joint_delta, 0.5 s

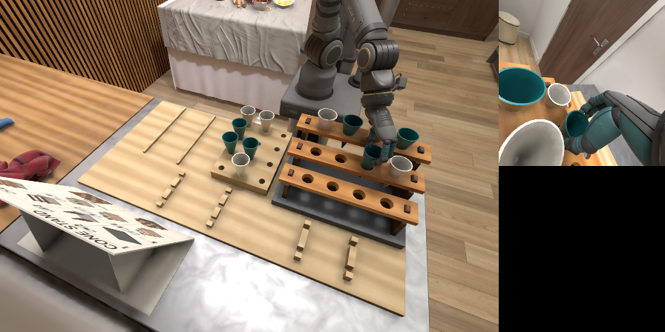R joints 39 12 69 113 -15 26 8, 457 219 195, -1 4 -100, 87 50 1, 40, tips 13 11 105, 17 63 106, 4 62 105. Torso joints 515. Base. Camera 955 96 636, -59 -24 -77, -39 92 1

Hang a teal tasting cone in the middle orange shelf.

R465512466515470476524485t501512499i500492499m500495499
